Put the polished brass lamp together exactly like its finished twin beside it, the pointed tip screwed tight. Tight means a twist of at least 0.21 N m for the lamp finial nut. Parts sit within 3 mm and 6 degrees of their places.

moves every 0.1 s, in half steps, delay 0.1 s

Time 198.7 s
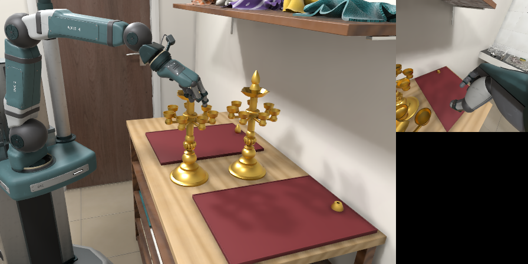C523 R507571472537587533568499426025t515519625i515574625m506544574e379528495

R500500498 B517499457
B521499448
R499500496 B525499440
B528498434
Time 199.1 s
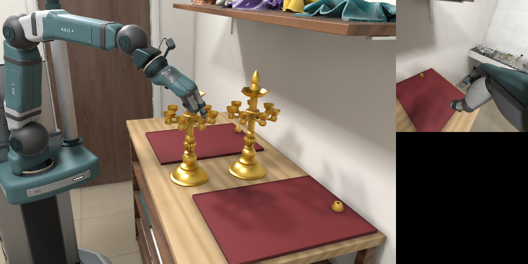C523 R506571446541587528557499418025t515519625i515574625m506544574e382528488

B530498426
B531498424
B532498421
B533497419
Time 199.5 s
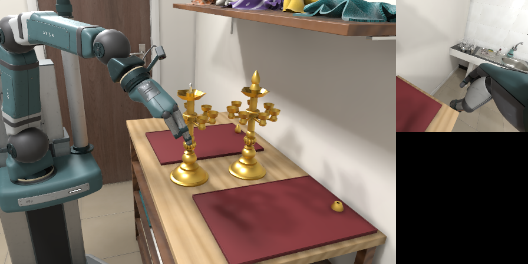C523 R498571406546587518538499407025t515519625i515574625m506544574e386528474

B533497419
R498500498 B532497422
B531498426
B529498431
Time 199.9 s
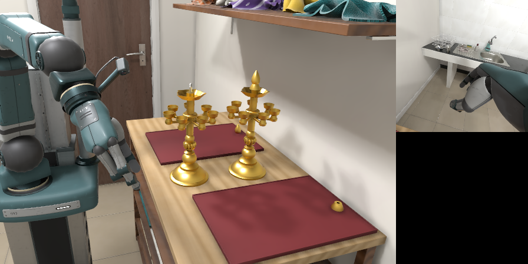C523 R478571364549587506515499401025t515519625i515574625m506544574e386528457

B526498436
B523498443
B519499453
R500500502 B516499463
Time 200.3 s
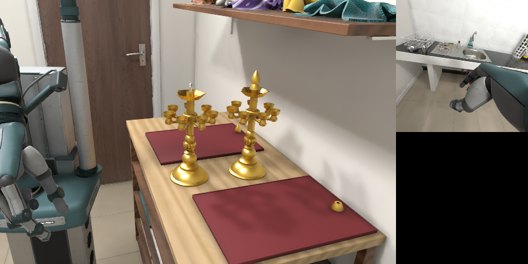C523 R457571336550587497496499400025t515519625i515574625m506544574e383528444

B511499472
R500498500 B507499482
R502498502
B502499503
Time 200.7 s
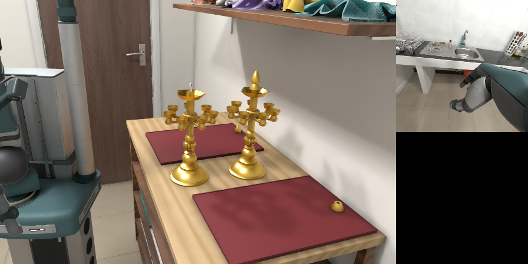C523 R448571327550587494489499401025t515519625i515574625m506544574e381528438

B503499513
B506499522
B509500531
R500500500 B511500539
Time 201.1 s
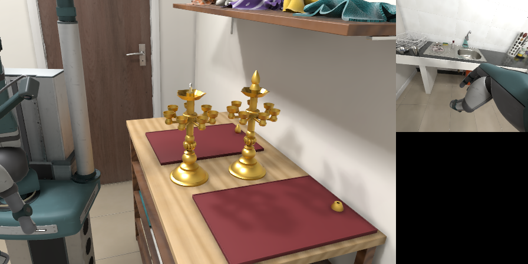C523 R454571328550587496494499400025t515519625i515574625m506544574e382528437

B513500547
R502500502 B515500553
B517500561
B519501568
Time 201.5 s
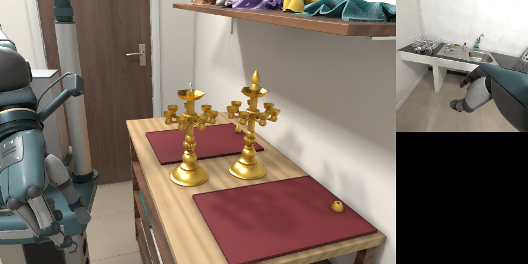C523 R472571334550587503507499400025t515519625i515574625m506544574e386528432

B520501574
R500500502 B522501579
B523501582
B524502587
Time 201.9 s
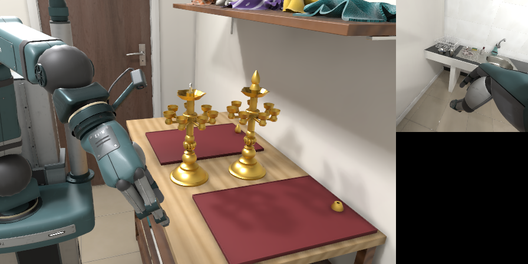C523 R494571346549587512525499403025t515519625i515574625m506544574e393528427

B524502589
B524502590
B525502589
B525502589
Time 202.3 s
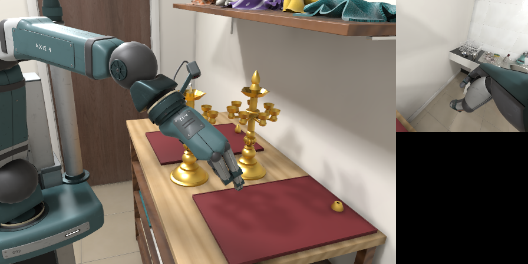C523 R520571369544587523548499412025t515519625i515574625m506544574e402528422

B524502588
B523502585
B522502580
B522502576
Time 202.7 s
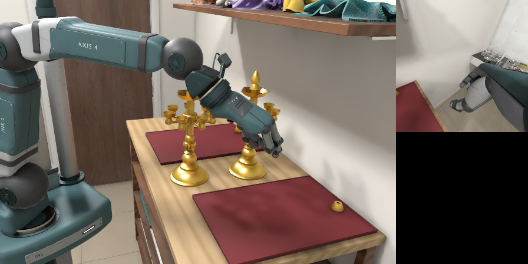C523 R540571397537587533568499427025t515519625i515574625m506544574e413528420

B520502571
B518502564
R500500500 B516502557
B515501549
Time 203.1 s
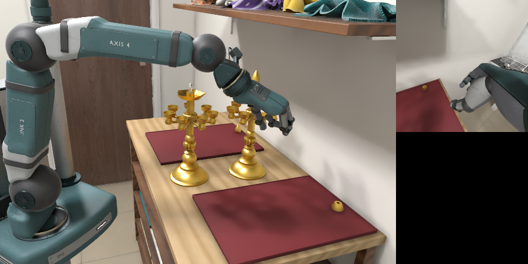C523 R552571427529587541583499444025t515519625i515574625m506544574e422528420

B513501541
B510501534
R498498498 B507501526
B505501517
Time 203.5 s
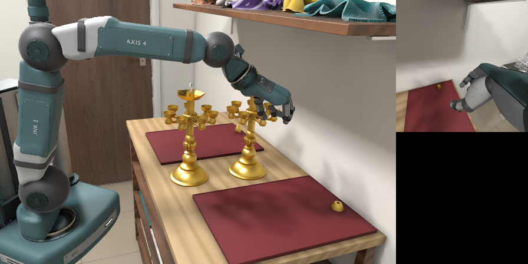C523 R556571444524587544589499454025t515519625i515574625m506544574e428528421

R500500498 B503501508
hold
R500500500
hold
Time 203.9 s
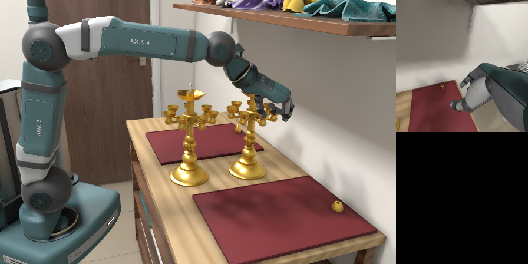C523 R556571446523587545590499456025t515519625i515574625m506544574e429528421

hold
Ri500501500 B500500500
Rt500496500i500506501
Rt500486501i500516501
Rt500476500i500523500
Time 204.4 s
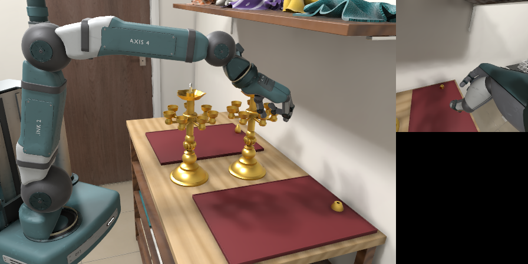C523 R556571446523587545590499456029t515517625i515578626m506544574e429528421

Rt500474498i500523498
Rt500482497i500516497
hold
hold
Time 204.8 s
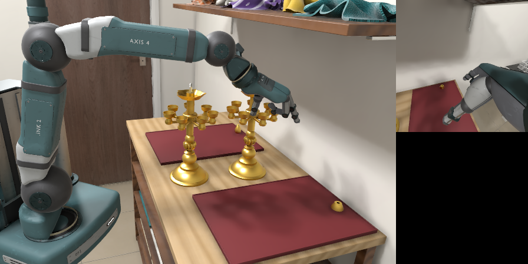C523 R556571446523587545590499456067t515491624i515603625m506544574e429528421

hold
R510512500t500511501i500494502
R523528502t500516500i500489502
R540550504t500515497i500488501
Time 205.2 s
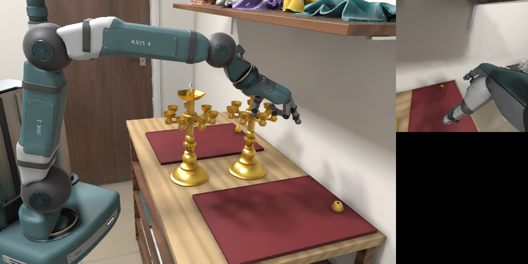C523 R557573446523587545590499456064t515495624i515602625m506544574e430528421

R550564506t500511492i500489497
R558576507t500512484i500490491
R565580508t500508488i501487483
R567582507t500504492
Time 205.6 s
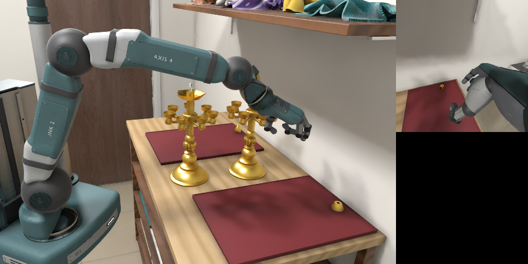C523 R568587448522587544590499456036t516513613i515584619m506544574e440531423

R564582506t500502497i500498493
R564582506t500502499i500501502
R564582506t500507498i500496501m500500498
R564582506t500502500i500497499m499500500
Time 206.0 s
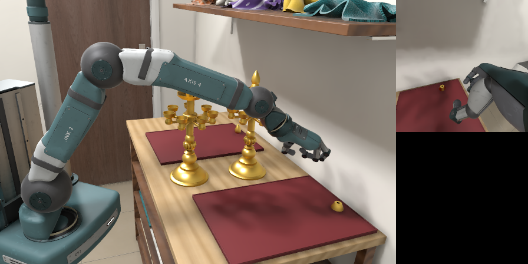C523 R582604450522587544590499456030t516516608i516579611m506544574e456538425

R564580506502502500500t500505499i501493495m500500498
R564580506t500497500i500502498m500500501
R564582506
R564582506t500496500
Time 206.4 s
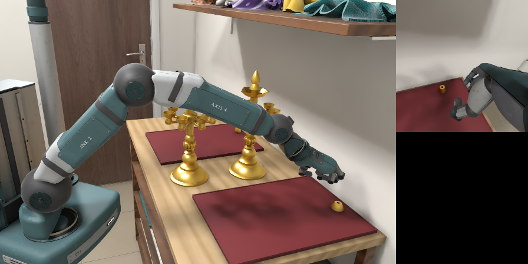C523 R596622451522587545590500456026t516519607i516575607m506544573e472549427

R562580506
R560576505
R554568504
R541550502
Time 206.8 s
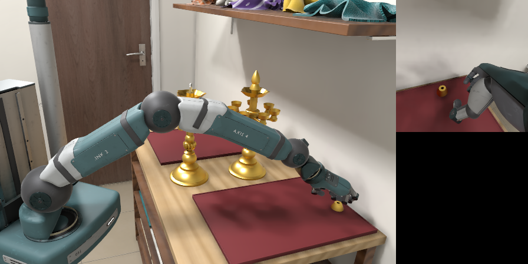C523 R609639453522587545590500456030t516516607i516578608m506544574e486564429

R527532501500500500500
R512514500
R504506499
R502500500
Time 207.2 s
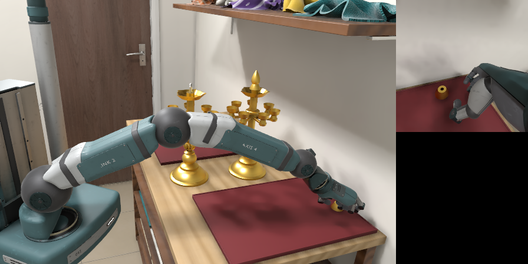C523 R614645453522587545590500456030t516516607i516578608m506544574e492574429

hold
hold
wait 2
R505504515500498500500
R513510534500496500500
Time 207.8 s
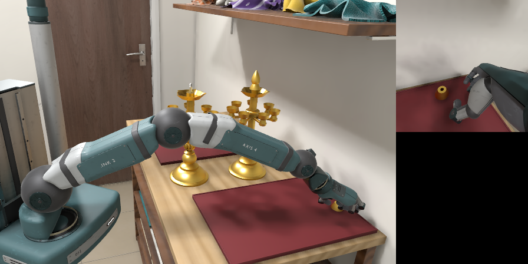C523 R614645453522587545590500456030t516516607i516578608m506544574e492574429

R519520547500494500500
R522524549500494500500
R515526536
R508528521500498498500
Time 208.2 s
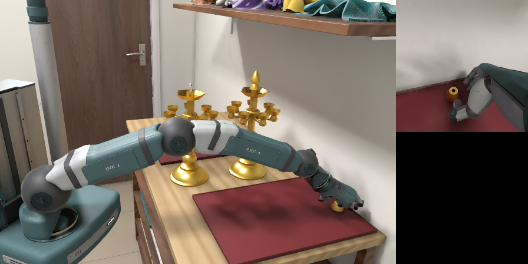C523 R618648462520587545591500459030t516516607i516578608m506544574e495583433

R504528511500498498500
R504528509
hold
R500506502
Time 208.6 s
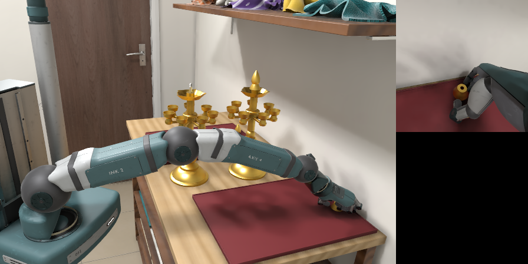C523 R619654465520587546592500461030t516516607i516578608m506544574e497589434

Rt501511500i501488500
Rt502512500
Ri501488500
Rt499500500i500500499
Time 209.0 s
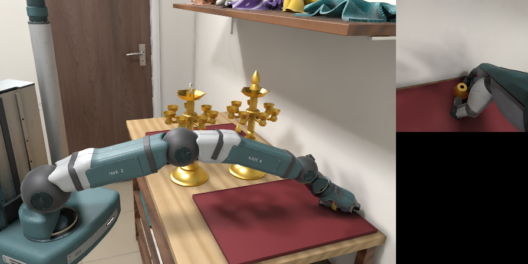C523 R619654465520587546592500461020t517522607i517570608m506544574e497589434

Rt499499498i501498498m500500499
Ri501497498m500500497
Rt499502499i501495499
Rm500500497
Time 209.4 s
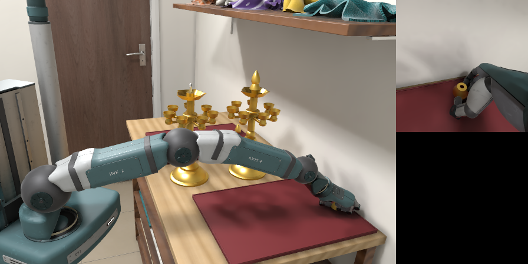C523 R620655465520587546592500461021t518521606i517569607m506544573e497590434

Rm500500497
hold
hold
R496490501
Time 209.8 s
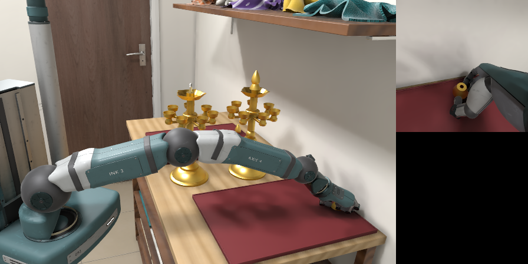C523 R620655465520587546592500461020t518522607i517569608m506544569e497589434

R490472502m500500499
R471448510500498500500t499502499i500495498m500500498
R452432517500496500500m500500497
R433426523500494500500
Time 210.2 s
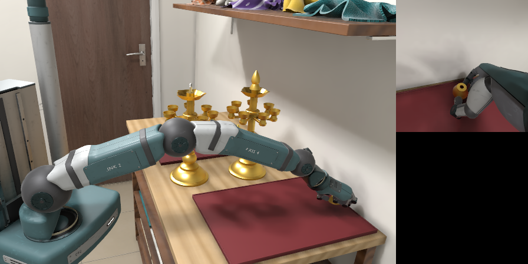C523 R615647467519587546592500462020t517522607i517569608m506544567e495583435

R422428528500494500500t500503498m500501498
R416430531500492502500i501494498m500501498
R414430531500492502500t500504498m500501498
R414432531500492502500i501493497
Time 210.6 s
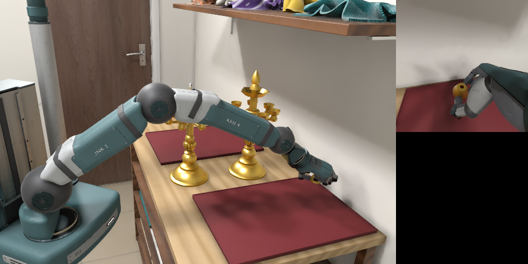C523 R601634472518586547594499465020t517522607i517569608m506545565e483561435

R413432533500490502500m500500499
R415432535498490502500
R415432535500490502500
R413432535500490500500
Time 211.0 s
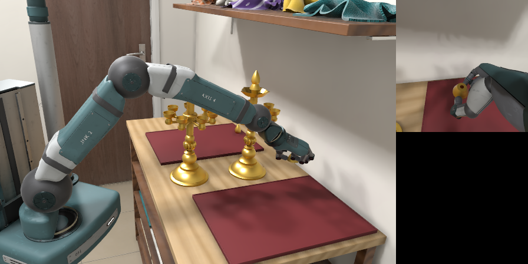C523 R581618479514587548596500472020t517522607i517569608m506545563e467546435

R413432535500490500500
R413432535500490502500
R413432535498488502500
R413432535498488502500
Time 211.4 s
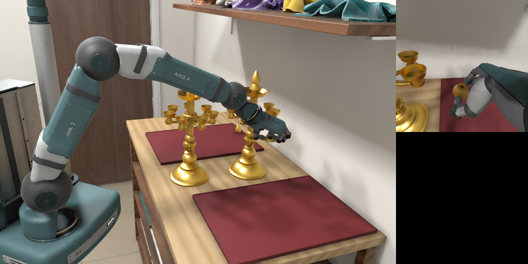C523 R563604486511586549598499478020t517522607i517569608m506545563e451536433

R414432537500488502500
R414434537500486500500
R414432539500486500500
R414432539500486502500
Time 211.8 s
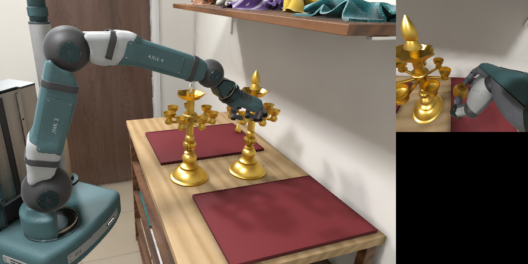C523 R545590492507587550599499488020t517522607i517569608m506545563e436530429

R414432541500484502500
R412434542500484502500
R412434542500482502500
R416436541500482500500
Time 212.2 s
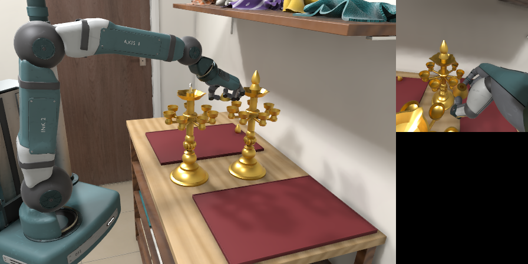C523 R526577500501587550600500498020t517522607i517569608m506545563e424528424

R426440537500484500500
R443454530500488502500
R460470522500492502500
R478484514
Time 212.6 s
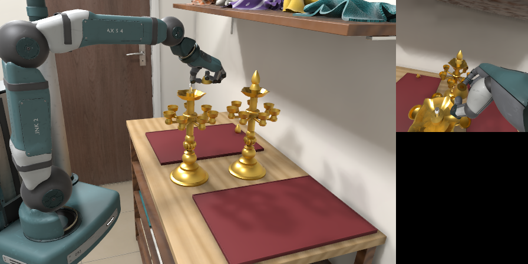C523 R513566506496587550600500508020t517522607i517569608m506545563e417527420

R491494506500498500500
R496498503
hold
hold
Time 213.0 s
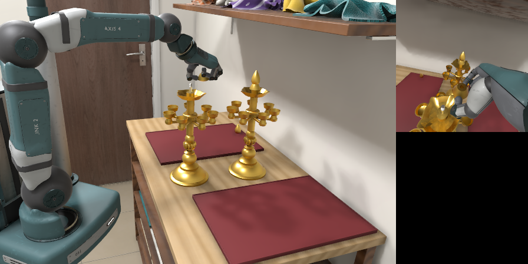C523 R511565507496587550600500510020t517522607i517569608m506545563e416527420

hold
hold
R485500507500496500500
R471502516500492500500
R459502520500490500500
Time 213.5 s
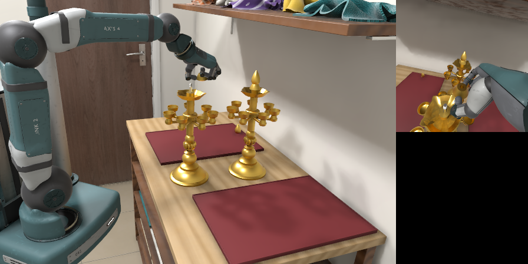C523 R510565508495587550599500511020t517522607i517569608m506545563e416527419

R455504521500490500500
R467510517500492500500
R480516512
R493516505500498502500
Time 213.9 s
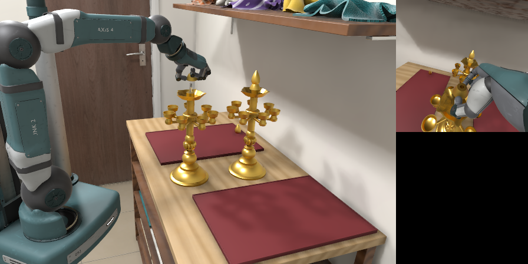C523 R501567512492587549598500517020t517522607i517569608m506545563e414527417

R496516501
R498516500
R500518500
R500526500
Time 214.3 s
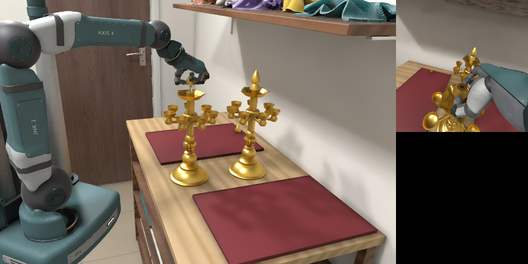C523 R501570513491587549598500518020t517522607i517569608m506545563e414527417

R500532500
R500526500
R500520500i501495499
R500510500t500501500i500498500
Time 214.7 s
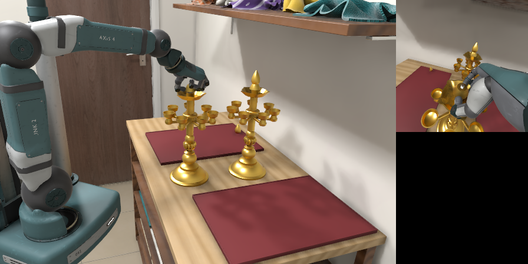C523 R501575513491587549598500518020t517523607i517569608m506545563e414527417

Rt500499500i500501500
R500502500500500500500t500496500i500503499
Rt499494501i499505500
Rt499492501i499508500m500499505
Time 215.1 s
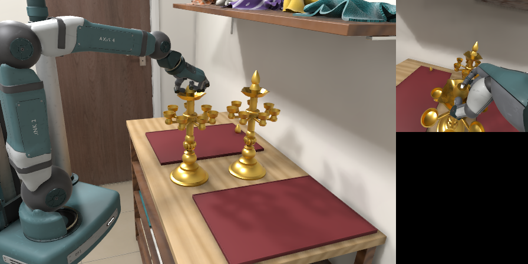C523 R501577513491587549598500518023t517520607i517572608m506545563e414527417

Rt499496500m500498507
Rt500499499i500503499m500498507
Rm500500506
Rt500501500
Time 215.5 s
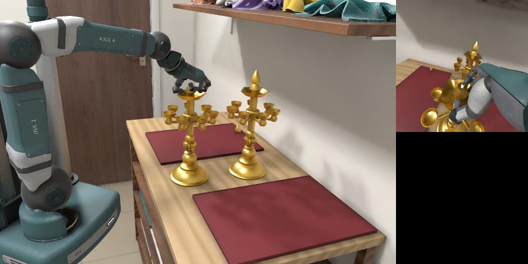C523 R501577513491587549598500518030t516515607i516578607m506543570e414527417

Rm500501503
hold
Ri500500501
hold
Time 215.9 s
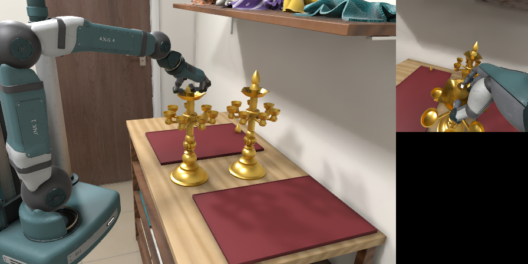C523 R501577513491587549598500518030t516516607i516578607m506544574e414527417

hold
hold
R500488492m500500501
R503474483500502500500
R510458469500506500500
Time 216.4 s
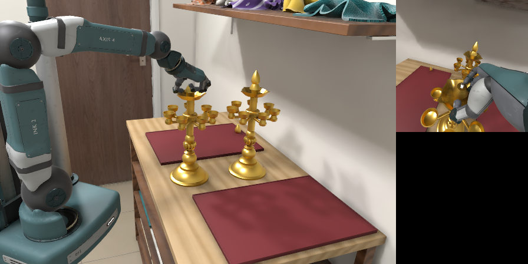C523 R501576512491587549598500518030t516516607i516578608m506544574e413527417

R520446457500510500500
R535440450500514500500m500500499
R546440446500516500500
R552442443500518500500
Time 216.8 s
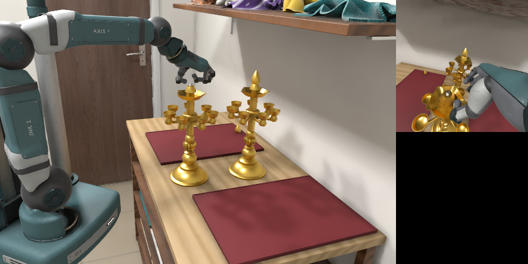C523 R505565504495587550599500511030t516516607i516578608m506544575e411528415

R554444443500518500500
R550450445500516500500
R547458450500514500500
R535468462500512500500
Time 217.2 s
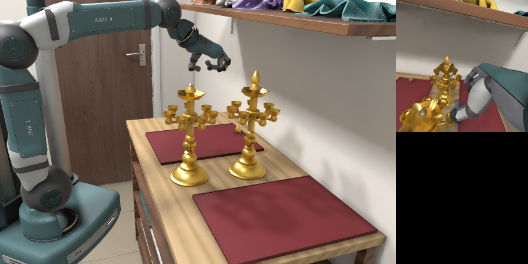C523 R516553493501587550600500498030t516516607i516578608m506544574e413527417

R523478473500508500500
R513490485
hold
hold
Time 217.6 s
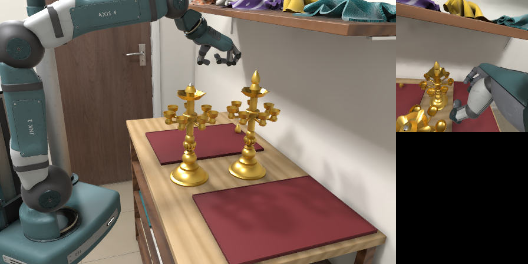C523 R521548487504587550600500492030t516516607i516578608m506544574e415527419

hold
B499500498
R500498500 B498500493
B495500486
B492500478
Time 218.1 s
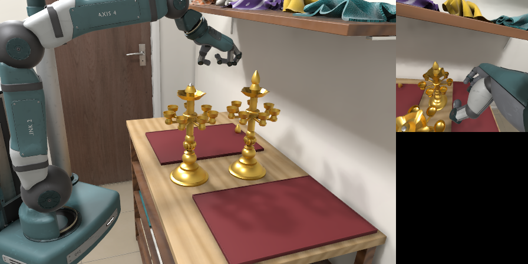C523 R521548486504587550600500491030t516516607i516578608m506544574e414527419

B489500470
R500500498 B486500462
B484501456
B481501449
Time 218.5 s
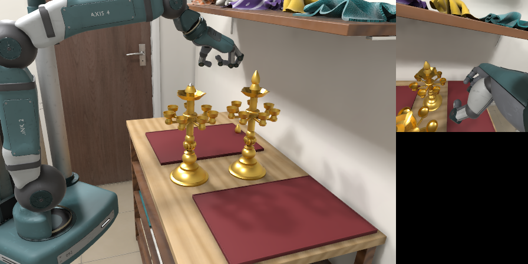C523 R522548478509587549598500483030t516516607i516578608m506544574e410527420

B479501444
R500500498500500500500 B477501439
B476502433
B474502428
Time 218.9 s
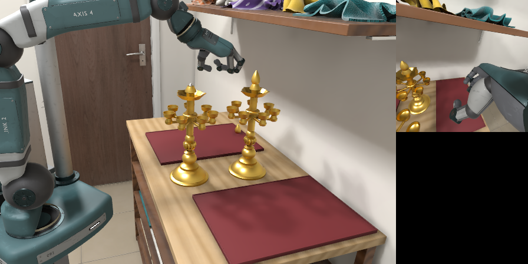C523 R521548461517587547594500467030t516516607i516578608m506544574e401527422

B472502425
B470502422
B470502418
B469503416
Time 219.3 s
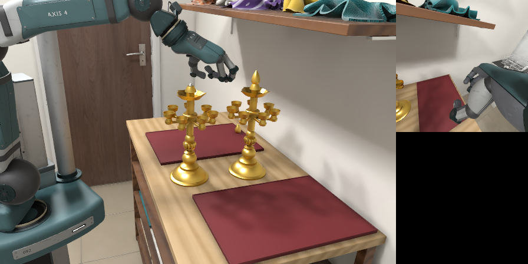C523 R516548439527587542585500447030t516516607i516578608m506544574e390527428

B469503415
B468503416
B469503417
B469503417
